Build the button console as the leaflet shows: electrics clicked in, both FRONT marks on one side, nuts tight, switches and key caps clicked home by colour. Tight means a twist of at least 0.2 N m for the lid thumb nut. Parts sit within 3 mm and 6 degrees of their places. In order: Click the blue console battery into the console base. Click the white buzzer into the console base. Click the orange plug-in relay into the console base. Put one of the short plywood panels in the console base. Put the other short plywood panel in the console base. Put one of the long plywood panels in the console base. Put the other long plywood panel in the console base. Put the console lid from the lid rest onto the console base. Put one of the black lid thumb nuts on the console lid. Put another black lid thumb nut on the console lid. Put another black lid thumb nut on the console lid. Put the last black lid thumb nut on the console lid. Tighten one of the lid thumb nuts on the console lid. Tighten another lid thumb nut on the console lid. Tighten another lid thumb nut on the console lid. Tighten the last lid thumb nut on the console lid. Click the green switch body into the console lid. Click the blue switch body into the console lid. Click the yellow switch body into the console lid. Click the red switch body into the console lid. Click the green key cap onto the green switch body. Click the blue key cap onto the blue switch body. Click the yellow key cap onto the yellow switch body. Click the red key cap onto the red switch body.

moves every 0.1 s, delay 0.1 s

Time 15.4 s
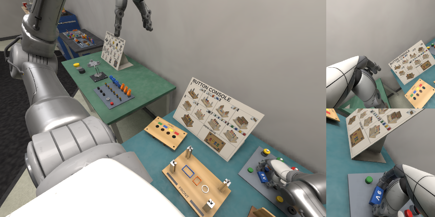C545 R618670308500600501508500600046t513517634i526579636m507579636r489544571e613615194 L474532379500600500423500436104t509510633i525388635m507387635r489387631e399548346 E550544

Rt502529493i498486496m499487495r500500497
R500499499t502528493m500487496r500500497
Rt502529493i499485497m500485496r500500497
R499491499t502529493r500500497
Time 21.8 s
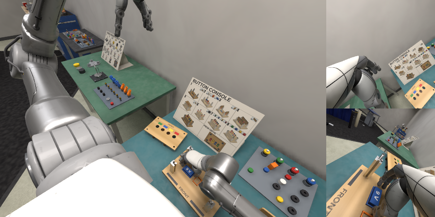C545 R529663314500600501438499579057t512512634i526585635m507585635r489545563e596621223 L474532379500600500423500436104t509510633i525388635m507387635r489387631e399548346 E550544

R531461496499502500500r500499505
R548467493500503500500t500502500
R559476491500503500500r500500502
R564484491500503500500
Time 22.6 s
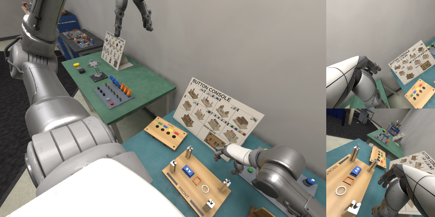C545 R571644309500600501445499584059t512513634i526589635m507589635r489543571e621602207 L474532379500600500423500436104t509510633i525388635m507387635r489387631e399548346 E550544

R566498490499505500500
R566498491500505500500
R566498491500504500500
R566499491500504499500
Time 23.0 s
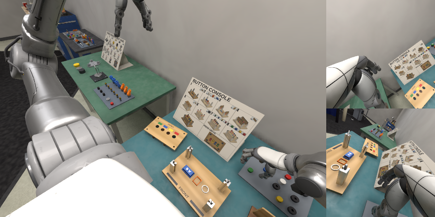C545 R595644306499600500450500587059t512513634i526589635m507589635r489543571e626595199 L474532379500600500423500436104t509510633i525388635m507387635r489387631e399548346 E550544

R565503491500504499500
R563508491500503500500
R557514492500503500500
R547520494500503499500
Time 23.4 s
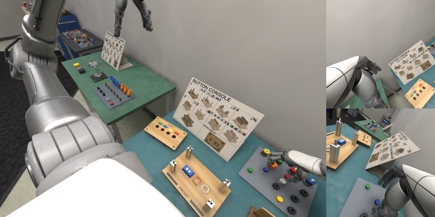C545 R623645303499600500455500589059t512513634i526589635m507589635r489543571e630589194 L474532379500600500423500436104t509510633i525388635m507387635r489387631e399548346 E550544

R531523495
R516523497500501499500
R506515498
R501506498
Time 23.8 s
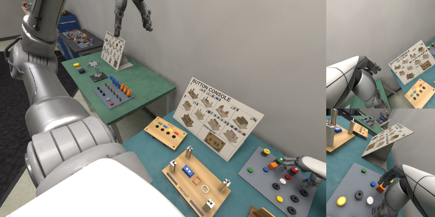C545 R637656301499600500457500590059t512513634i526589635m507589635r489543571e628591196 L474532379500600500423500436104t509510633i525388635m507387635r489387631e398548346 E550544

hold
hold
R499501499t500501500i500499500m500499500 L500499498
R499504499t501504500i500495500m500496500
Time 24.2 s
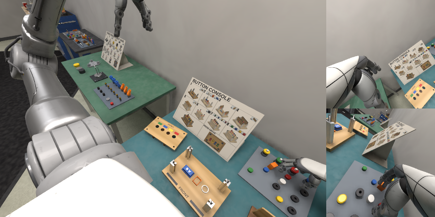C545 R638656301500600500457500590059t512513634i526589635m507589635r489543571e628592196 L474532379500600500423500436104t509510633i525388635m507387635r489387631e398548346 E550544

R499507500t501505500m500495500
R499509500t501505500i500495500m500495500
R499512500t501504500i500495500m500495500
R499513500t501504500i500495500m500495500
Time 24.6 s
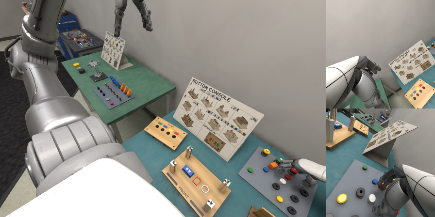C545 R637660302500600500457500590049t513518634i526583635m507583635r489543571e627594197 L474532379500600500423500436104t509510633i525388635m507387635r489387631e398548346 E550544

R499514500i500495500m500495500
R500514499t501504500i500495500m500495500
R500513498i500495500m500495500
R500511498t501504500i500495500m500495500
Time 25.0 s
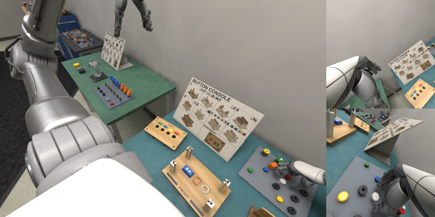C545 R637665302500600500457500590039t514522634i526577635m507577635r489543571e626596199 L474532379500600500423500436104t509510633i525388635m507387635r489387631e398548346 E550544

R499508499t501504500i500495500m500495500
R499505499i500495500m500495500
Rt501504500i500495500m500495500
Ri500495500m500495500
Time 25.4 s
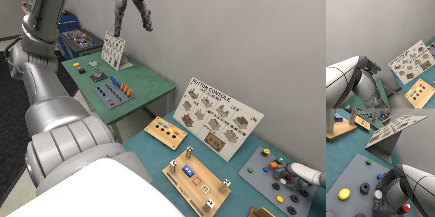C545 R637669302500600500457500590028t515526634i526571635m507571635r489543571e624598200 L474532379500600500423500436104t509510633i525388635m507387635r489387631e398548346 E550544

Rt501504500i500495500m500495500
Rt501504500i500494500m500495500
R500500499t501504500i500494500m500495500
Rt500501500i499499500m500499500
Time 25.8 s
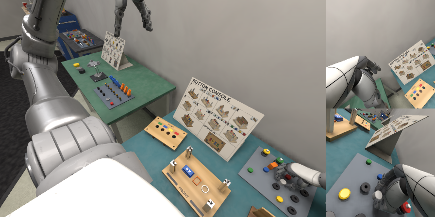C545 R637669302500600500457500590019t515530634i526564636m507565636r489543571e624598200 L474532379500600500423500436104t509510633i525388635m507387635r489387631e398548346 E550544

Rt501511497i498495498m500496498r500500499
Rt502522493i498491496m499491495r500500497
Rt503529489i498486494m499488493
Rt503527490m499488494r500500497
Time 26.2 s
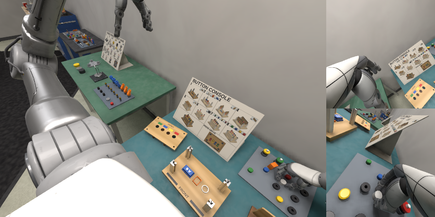C545 R637670302500600500457500590016t516532634i526564636m506563635r489543569e624598200 L474532379500600500423500436104t509510633i525388635m507387635r489387631e399548346 E550544

R499493498t502527490i497485494m500488494r500500497
R499484498t502527491r500500497
R499471499500499500500t502526491r500500497
R497459499500498500500t502527490r500501497
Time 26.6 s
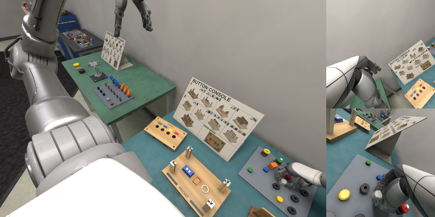C545 R637667302500600500457500590015t516532634i527563635m507563635r489543566e625597198 L474533379500600500423500436104t509510633i525388635m507387635r489387631e398548346 E550544

R492448498500496500500t502527490r500501497e513475494
R484441498500495500500t502527490r500501497e514471494
R474441497500494501500t502527490r500501498
R463446496500493501500t502527490
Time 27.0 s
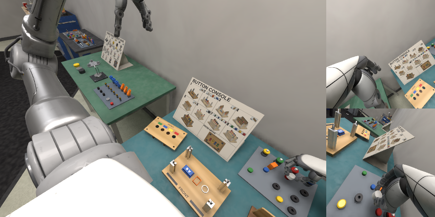C545 R634647302501600500453500588015t516532634i527563635m507563635r489544562e630587195 L474533379500600500423500436104t509510633i525388635m507387635r489387631e398548346 E550544

R453456494500492501500t502527490r500502499
R444467494500492501500t502527490
R438479493499491501500t502527490
R434488494499491501500t502527490
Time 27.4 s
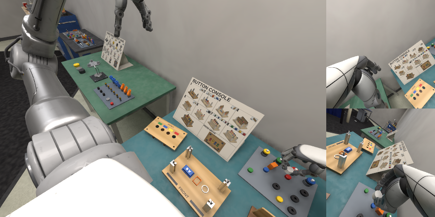C545 R615628300501600501444500583015t516532634i527563635m507563635r489546561e633581193 L474533379500600500423500436104t509510633i525388635m507387635r489387631e398548346 E550544

R432495494500491501500t502527490
R432499493500491501500t502527490
R432502493500491501500t502527490
R433505493500491501500t502527490
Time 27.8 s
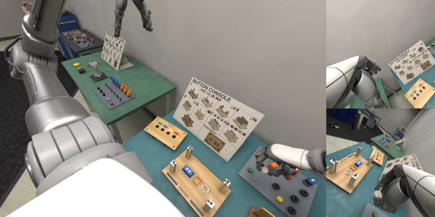C545 R584626298501600500433501574015t516532634i527563635m507563635r489547560e631586199 L474533379500600500423500436104t509510633i525388635m507387635r489387631e399548346 E550544

R436513493500491501500t502527490
R440523493500491501500t502527490
R446535494500492501500t502527490
R456546495500493500500t502527490
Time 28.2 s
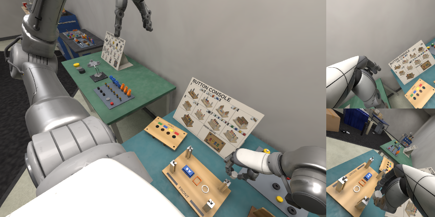C545 R561631296500600500425500566015t516532634i527563635m507563635r489547560e626593207 L474533379500600500423500436104t509510633i525388635m507387635r489387631e399548346 E550544

R468552495500494500500t502527490
R480552496501495500500t502527490
R490545497501497501500t502527490
R496535498501498500500t502527490
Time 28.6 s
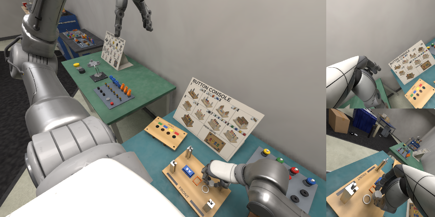C545 R546654294500600499419501558015t516532634i527563635m507563635r489547560e615609209 L474533379500600500423500436104t509510633i525388635m507387635r489387631e399548346 E550544

R500522498t502527490
R500509499501499500500t502527490m499488495
Rt502527490
R500499499500500500500t502527490
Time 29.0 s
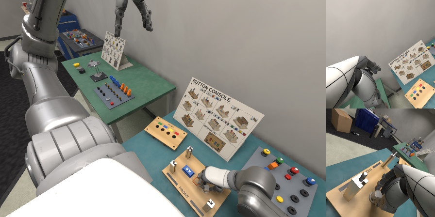C545 R545662294500600500418500557015t516533634i527563635m507563635r489547560e613611208 L474533379500600500423500436104t509510633i525388635m507387635r489387631e399548346 E550544

Rt502527490
R500500499t502527490
R500503499t502527490
R499505499t502527490
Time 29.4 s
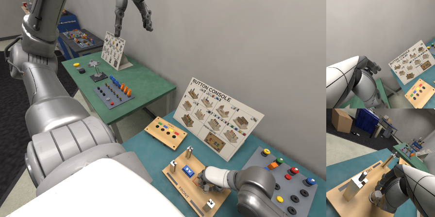C545 R545663294500600500418500557015t516533634i527563635m507563635r489547560e613611208 L474533379500600500423500436104t509510633i525388635m507387635r489387631e399548346 E550544

R499505499t502527490
R499504499t503527490
R500504499t503527490
R500504499t503527490
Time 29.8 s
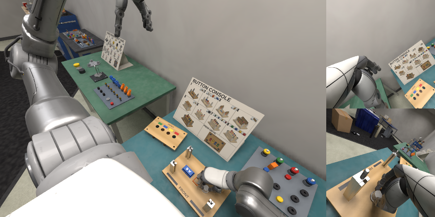C545 R545665294500600500418500557015t516533634i527563635m507563635r489547560e613612208 L474533379500600500423500436104t509510633i525388635m507387635r489387631e399548346 E550544

R500504499t503527490
R500504499t503527490
R500505498t503527490
R500506499t503527490
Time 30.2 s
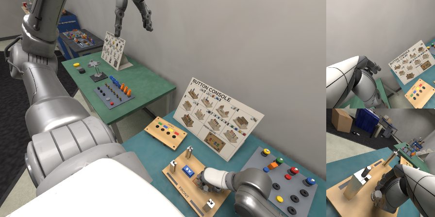C545 R545666295500600500418500557015t516532634i527563635m507563635r489547560e612613208 L474532379500600500423500436104t509510633i525388635m507387635r489387631e399548347 E550544

R500508499t503527490
R500510499t503527490
R500512498t503527490m498488494
R501513498t503528490
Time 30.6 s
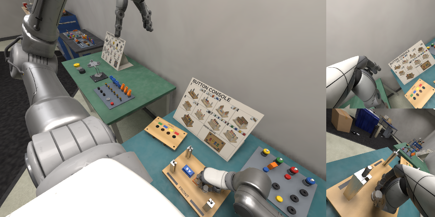C544 R545667295500600501418500557015t516532633i526562635m507562634r489547560e612613208 L474533379500600500423500436104t509510633i525388635m507387635r489387631e399548347 E550544

R501513498t503528491
Rt503528490
Rt503528491
Rt503528491
Rt502523493i497490497m500492497
Rt501509498i499496499m500497499
R501511498t500500499i500501500m500501500
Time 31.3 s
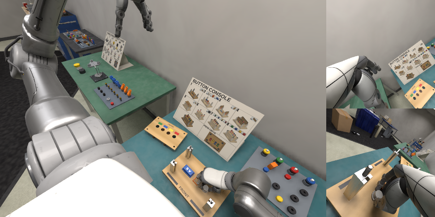C544 R545667295500600501418500557014t515531634i526562635m505561633r489547560e612613208 L474533379500600500423500436104t509510633i525388635m507387635r489387631e399548347 E550544

Rt500499500
R502509498m500502502
Rt500501500i500501500m500503503
R502506497t500501499i500503500m500506503
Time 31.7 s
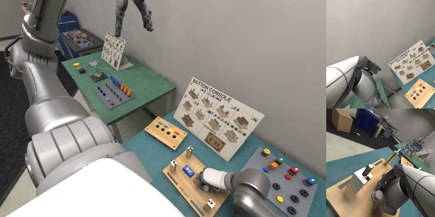C545 R545668295500600501418500557019t515527634i526564635m505560630r489547560e612614208 L474533379500600500423500436104t509510633i525388635m507387635r489387631e399548347 E550544

R502499497t500498499i500510500m500514504r500499503
R502490498t499493500i501516500m501522505r500498506
R502474499499502500500t498490501i499517501m501527505r500497507
R503459499500504500500t498490501i499512501m501516502r500498507
